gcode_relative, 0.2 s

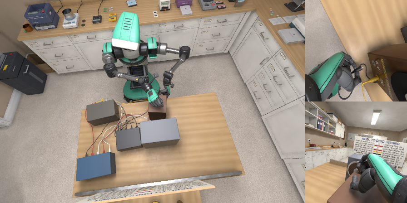R 745 216 238, 49 57 -66, 81 -3 58, 14, tips 17 26 106, 17 68 108, 6 43 74, -10 40 66, -21 39 60. L 586 221 34, 38 -73 -57, -11 -64 76, 1, tips 19 -35 106, 19 -56 108, 7 -45 63, -11 -43 55, -22 -42 50. Base. Camera 1123 149 1110, -43 0 -90, 10 99 -5

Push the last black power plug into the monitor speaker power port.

T1 G91 G1 X0.0 Y0.2 Z-6.0 A0.0 B0.0 C0.0 S14.8
T2 G91 G1 X0.0 Y0.0 Z0.0 A0.0 B0.0 C0.0 S0.0
